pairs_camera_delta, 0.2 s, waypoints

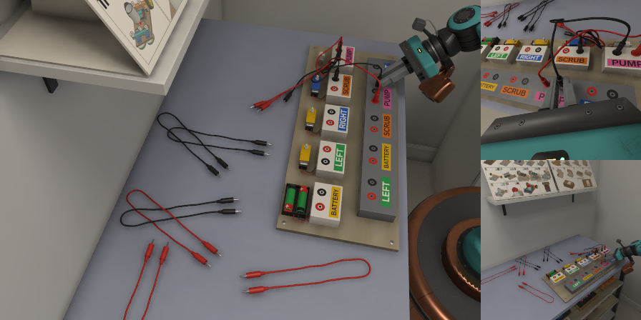R 363 -206 1156, -80 46 39, -15 -77 62, 11. Camera 852, 0 -63 -78

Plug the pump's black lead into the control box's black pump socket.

position x=+0 y=+8 z=+9 rotation rx=+0.1 ry=-0.1 rz=-0.3 grip=-11
